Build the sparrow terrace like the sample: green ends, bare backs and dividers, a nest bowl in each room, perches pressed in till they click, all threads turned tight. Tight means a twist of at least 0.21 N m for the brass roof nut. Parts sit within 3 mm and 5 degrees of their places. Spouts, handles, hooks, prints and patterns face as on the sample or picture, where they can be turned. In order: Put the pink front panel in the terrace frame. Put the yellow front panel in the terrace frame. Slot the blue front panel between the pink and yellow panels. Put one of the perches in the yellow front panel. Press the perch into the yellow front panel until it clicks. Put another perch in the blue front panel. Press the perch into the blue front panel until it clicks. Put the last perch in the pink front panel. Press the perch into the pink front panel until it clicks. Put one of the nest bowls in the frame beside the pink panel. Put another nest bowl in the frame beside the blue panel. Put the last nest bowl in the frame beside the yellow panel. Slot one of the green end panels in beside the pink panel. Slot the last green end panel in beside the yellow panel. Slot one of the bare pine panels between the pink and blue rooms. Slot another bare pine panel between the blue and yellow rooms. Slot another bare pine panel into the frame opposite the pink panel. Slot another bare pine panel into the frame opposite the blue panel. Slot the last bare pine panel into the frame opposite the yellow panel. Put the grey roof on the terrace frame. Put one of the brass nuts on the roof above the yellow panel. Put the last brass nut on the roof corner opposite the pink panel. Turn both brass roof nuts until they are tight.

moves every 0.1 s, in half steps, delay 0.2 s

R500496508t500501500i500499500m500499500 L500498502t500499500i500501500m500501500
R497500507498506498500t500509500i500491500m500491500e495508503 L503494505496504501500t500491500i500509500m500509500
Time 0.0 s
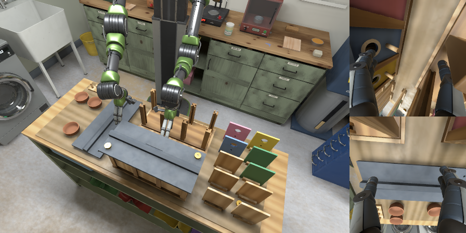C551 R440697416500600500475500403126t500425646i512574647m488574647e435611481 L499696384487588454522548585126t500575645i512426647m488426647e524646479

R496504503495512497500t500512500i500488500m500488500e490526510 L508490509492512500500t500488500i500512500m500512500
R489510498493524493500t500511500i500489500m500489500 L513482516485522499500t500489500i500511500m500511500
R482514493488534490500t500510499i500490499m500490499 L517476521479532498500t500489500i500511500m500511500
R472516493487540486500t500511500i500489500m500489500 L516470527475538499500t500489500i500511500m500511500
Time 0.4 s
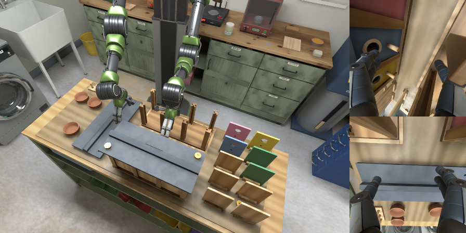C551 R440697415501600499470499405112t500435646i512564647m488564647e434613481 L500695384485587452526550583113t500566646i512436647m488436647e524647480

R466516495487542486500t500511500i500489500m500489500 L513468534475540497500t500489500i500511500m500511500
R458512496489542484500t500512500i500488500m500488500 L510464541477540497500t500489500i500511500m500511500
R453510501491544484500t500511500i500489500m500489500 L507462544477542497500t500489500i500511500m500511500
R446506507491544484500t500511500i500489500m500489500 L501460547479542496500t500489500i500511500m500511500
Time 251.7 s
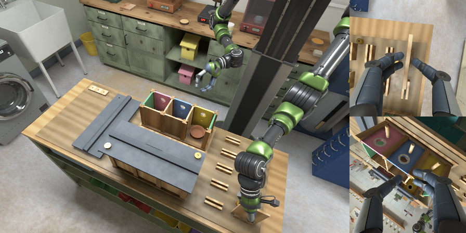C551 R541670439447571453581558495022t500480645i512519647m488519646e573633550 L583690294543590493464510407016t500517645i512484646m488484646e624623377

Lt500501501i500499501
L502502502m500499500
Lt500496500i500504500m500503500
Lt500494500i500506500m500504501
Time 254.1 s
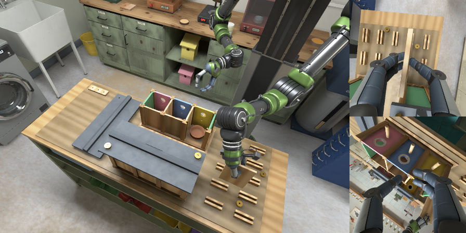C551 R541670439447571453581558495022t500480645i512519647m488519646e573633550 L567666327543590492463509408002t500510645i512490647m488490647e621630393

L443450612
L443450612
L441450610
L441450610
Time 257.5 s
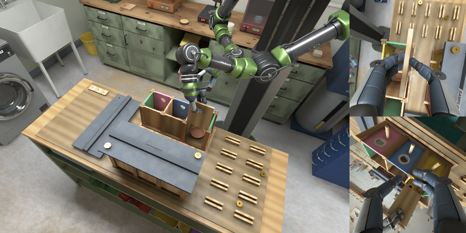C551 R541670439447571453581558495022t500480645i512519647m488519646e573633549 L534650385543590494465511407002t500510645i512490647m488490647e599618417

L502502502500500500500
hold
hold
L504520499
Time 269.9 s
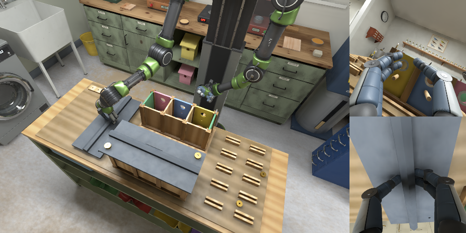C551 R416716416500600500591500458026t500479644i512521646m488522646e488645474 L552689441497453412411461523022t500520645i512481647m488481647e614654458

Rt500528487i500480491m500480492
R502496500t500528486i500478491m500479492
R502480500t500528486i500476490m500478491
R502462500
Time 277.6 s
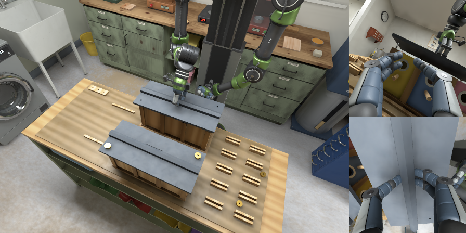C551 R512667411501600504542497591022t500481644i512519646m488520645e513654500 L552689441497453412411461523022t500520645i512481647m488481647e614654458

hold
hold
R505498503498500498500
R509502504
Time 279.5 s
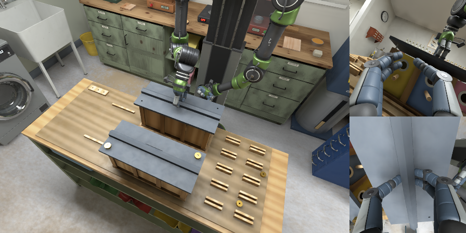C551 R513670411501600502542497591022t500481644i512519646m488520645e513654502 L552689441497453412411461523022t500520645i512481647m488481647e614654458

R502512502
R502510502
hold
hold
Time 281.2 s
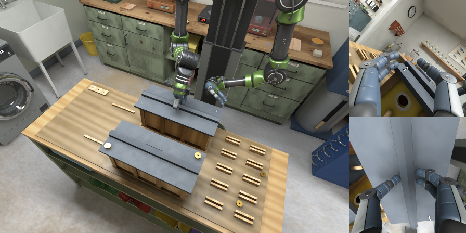C551 R513675411501600502542497591032t500475644i512525646m488525646e513654504 L566670417523480405426433496038t500528645i512473647m488473647e638651452

R498462502i500501500m500501500 L526470419529484531500
R500454502t500499501i500502500m500502500 L522480420529484531500
R500456502t500498501 L519490423529484531500
R500470502i500502500m500502500 L515500425529482531500
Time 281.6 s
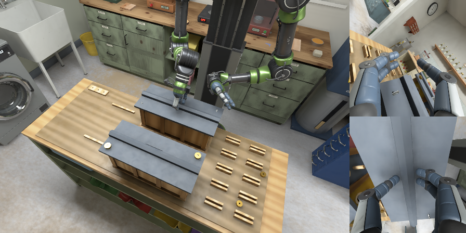C551 R513672411501600502542497591034t500474644i512525646m488525646e513654503 L572662403535502406441423476038t500528645i512473647m488473647e645649458

R500484502t500498501m500502501 L513508426527482531500
R500494502 L513516426527482531500
L513520426527482531500
L514524428527480531500
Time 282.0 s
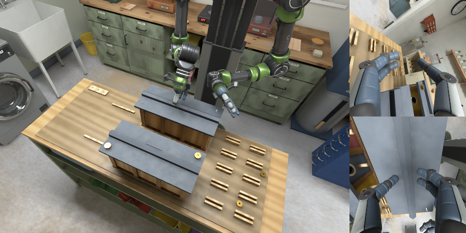C551 R513666411501600502542497591038t500472645i512527646m488527646e513654500 L575662389542525413460419457038t500528645i512473647m488473647e641650465

L514528428527480531500
L514532428527480531500
L514534428527480531500
L514536428527478531500
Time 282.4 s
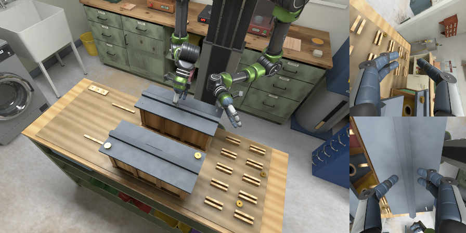C551 R513666411501600502542497591040t500471645i512528646m488528647e513654499 L578666376545547424482422441038t500528645i512473647m488473647e633652468

L511538426527478531500
L511540424526480529500
L511542422526480529500
L512546418526480529500
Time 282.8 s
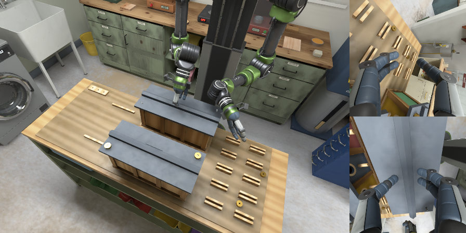C551 R513666411501600502542497591040t500471645i512528646m488528647e514654499 L580673363543567439505431428038t500528645i512473647m488473647e621654465

L509550414527480531500
L508554409529482531500
L505558405529482531500
L503562397528482529500
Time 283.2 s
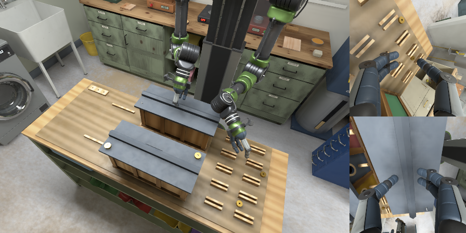C551 R513666411501600502542497591040t500471645i512528646m488528647e514654500 L582682349536583457526447419038t500528645i512473647m488473647e611654455

L503566395526482529500
L503570393526480529500
L501572396527478531500
R501498504 L502568402524478530500
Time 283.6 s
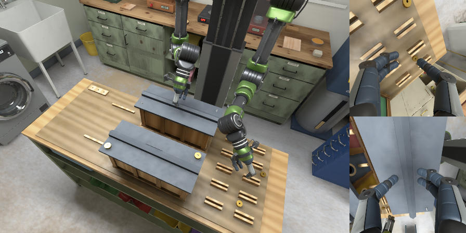C551 R513666411501600502542497591040t500471645i512528646m488528647e513654500 L582694331524594476543468416038t500528645i512473647m488473647e602651436

L505564413522478528500
L505552434517480523500
L505538456512484518500
L503520477506490511500
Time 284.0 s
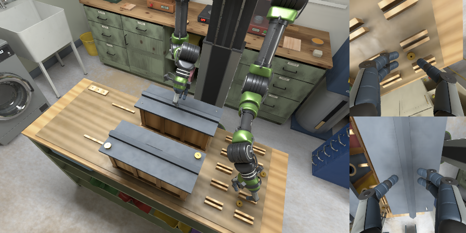C551 R513666411501600502542497591040t500471645i512528646m488528647e513654500 L583707313508599494558490419038t500528645i512473647m488473647e597640412

hold
L500500500
L501500504500500500500
hold
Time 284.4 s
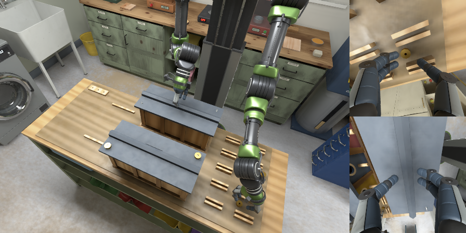C551 R513666411501600502542497591040t500471645i512528646m488528647e513654500 L583712307500600500565500424038t500528645i512473647m488473647e596632401

L500498502
hold
hold
hold
hold
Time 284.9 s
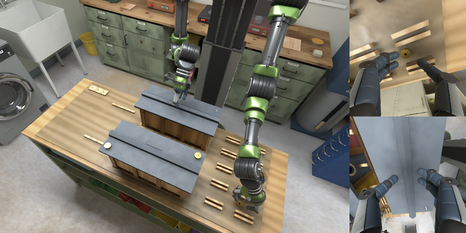C551 R513666411501600502542497591040t500471645i512528646m488528647e513654500 L583712307500600500565500424038t500528645i512473647m488473647e596632400

hold
L499496504
hold
L499496504
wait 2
R503494487502504502500m500499500 L498512509
R508490472507508503500t500504499i500497499m500497499 L494526511t500497500i500503500m500503500
R515486452511512504500t500501500i500501500m500499500 L494538511t500496499i500504499m500504499
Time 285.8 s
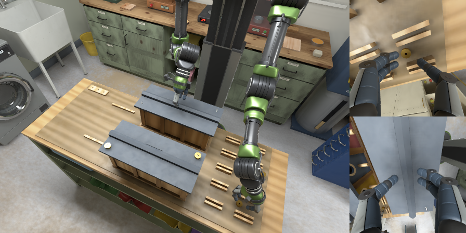C551 R513666411501600502542497591040t500471645i512528646m488528647e513654500 L583712307500600500565500424038t500528645i512473647m488473647e596632401

R517484441513514505500t500504499i500497500m500496499 L497540507t500497500i500502500m500503500
R515484444511514506500t500499501i500501501m500500501 L498538502t500495499i500505499m500504499
R512486459509510506500m500501500 L500530502t500498500i500503500m500503500
R506492478505506503500 L501516504t500496500i500505500m500505500
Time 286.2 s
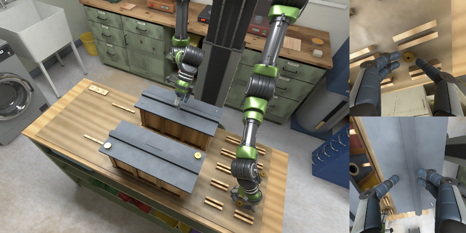C551 R515664404500600508548493588037t500473645i512527646m488526646e515653488 L582718309500600500565500424032t500525645i512476647m488476646e595631399

R503494493m500501500 Li500504500
R500498502500502500500 Lt500497500m500504500
Lt500499500i500502500m500501500
Lt500493498i500506498m500505498
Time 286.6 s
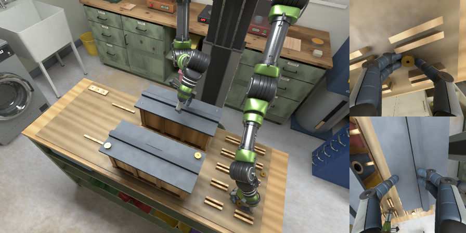C551 R516663398498599513552491585038t500472646i512527647m488527646e517651480 L582722308500600500565500424025t500522645i512479647m488480646e594628397

Lt500488496i500510497m500509497
Lt500490497i500508498m500507498
Lt500491497i500509497m500507498
Lt500491497m500508498
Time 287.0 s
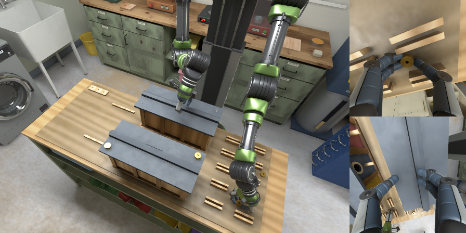C551 R517663398498599513553491584038t500472646i512527647m488527647e517651479 L582722309500600500565500424019t500519644i512482646m488483646e594628397

L499494504
L501480504
L500462502
L500442502
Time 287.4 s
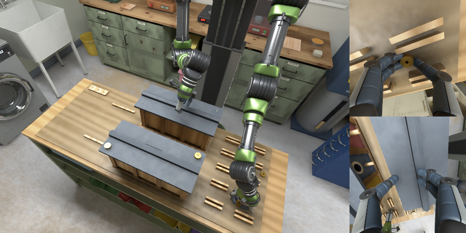C551 R517663398498599513553491585038t500472646i512527647m488527647e517651479 L582722309500600500565500424018t500518644i512482646m488483646e594628397

L498432502
L496436503500498498500t500490497i500510497m500508497
L496448501499498496500t500489496m500509497
L496466501
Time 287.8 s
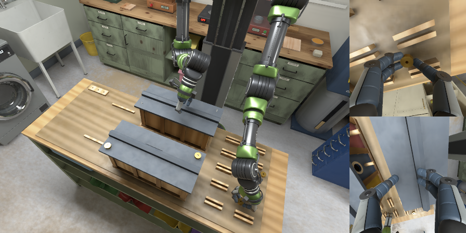C551 R517663398498599513553491585038t500472646i512527647m488527647e517651479 L582714308500600500565500424018t500518644i512482646m488484646e596632401

L498482500t500490496i500509497m500508497
hold
R500498502
hold
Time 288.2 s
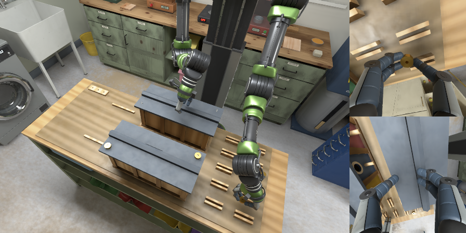C551 R516663398498599513553491585038t500472646i512527647m488527647e517651479 L582707308501600499565499424018t500518644i512483646m488484646e595633403

hold
B500502500
B498507500
B496516500
B494525500
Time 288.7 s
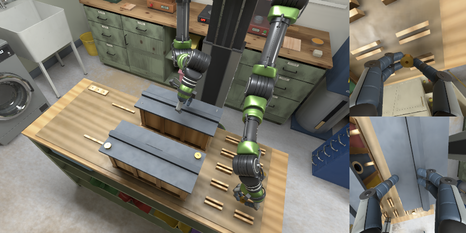C551 R517662398498599513553491585038t500472646i512527647m488527647e517651479 L582707308501600499565499424018t500518644i512483646m488484646e596633403

B493534500
B491541500
B490548500
B489553500
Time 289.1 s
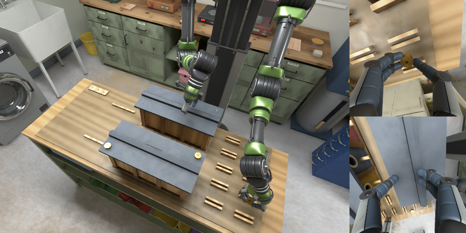C551 R526663397498599512553490585038t500472646i512527647m488527647e527651477 L591707306502600499565498424018t500518644i512483646m488484646e605633401

B488557500
B487560500
B486562500
B486563500
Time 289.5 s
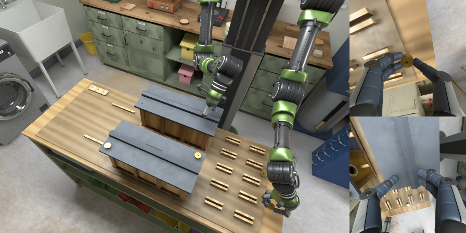C551 R549662391498599513553491585038t500472646i512527647m488527647e549651472 L614707301501600499565499424018t500518644i512483646m488484646e628633396

B486563500
B487561500
B488558500
B488554500
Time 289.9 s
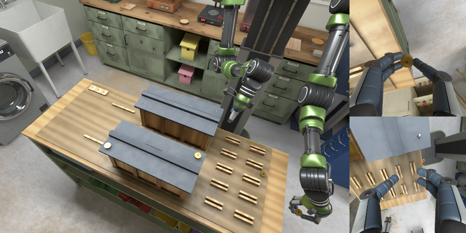C551 R576662386498599513553491584038t500472646i512527647m488527647e576651467 L641707296501600499565499424018t500518644i512483646m488484646e655633390

B489549499
B491543499
B493536500
B494528501
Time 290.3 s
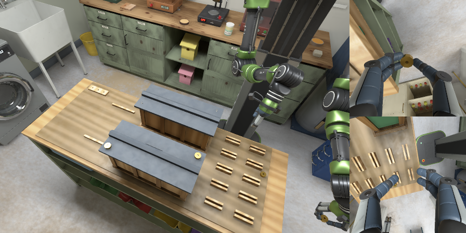C551 R600662380497599513553491584038t500472646i512527647m488527647e600651462 L665707290501600500565499424018t500518644i512483646m488484646e678633385

B495519500
B497510500
hold
hold
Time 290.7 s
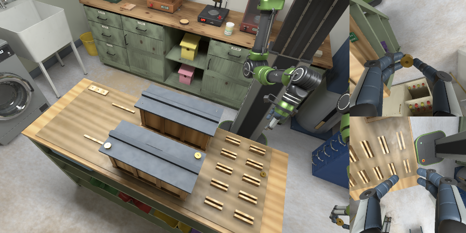C551 R613662378497599513553491584038t500472646i512527647m488527647e612651459 L677707288501600500565499424018t500518644i512483646m488484646e691633382

Lt500491497m500509497
hold
hold
hold
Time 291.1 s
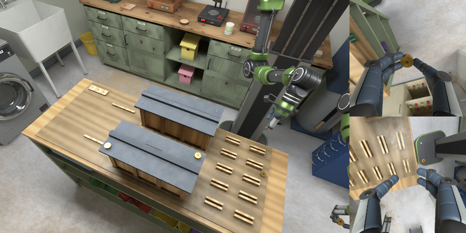C551 R612663378498599513553491584038t500472646i512527647m488527647e613651459 L677707288502600499565499424018t500518644i512483646m488484646e691633382

hold
hold
hold
R500516492498508500500
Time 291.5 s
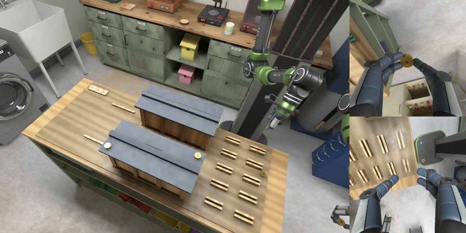C551 R613662378497599513553491584038t500472646i512527647m488527647e613651459 L678707288501600499565499424018t500518644i512483646m488484646e692633382

R505536476496516501500
R510560457496526501500
R511576445494534501500
R513588436492538502500
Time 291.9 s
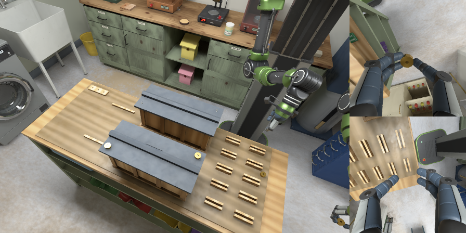C551 R613665376498599512556491582038t500472646i512527647m488527647e613651459 L678707288501600499565499424018t500518644i512483646m488484646e692633382

R513594434492540502500
R513594434490542500500
R513592434490542500500
R513592434490542502500
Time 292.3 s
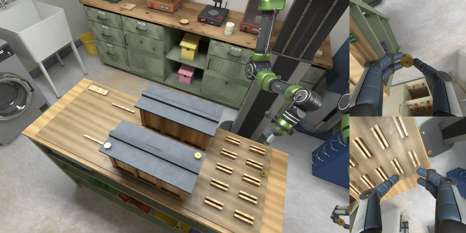C551 R616680365499600509573494568038t500472646i512527647m488527647e615649454 L678707288501600499565499424018t500518644i512483646m488484646e692633382

R513592434492540502500
R513590436492540502500
R514586438492538502500
R510570451492532502500
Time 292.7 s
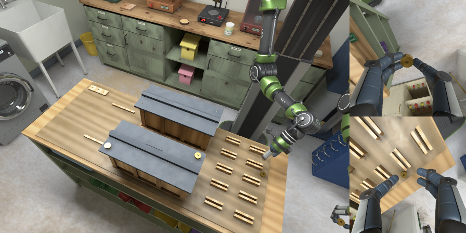C551 R618697353500600505588497548038t500472646i512527647m488527647e617645444 L678707288501600499565499424018t500518644i512483646m488484646e692633382

R507552466494524501500
R505530483496514499500
hold
R500502500
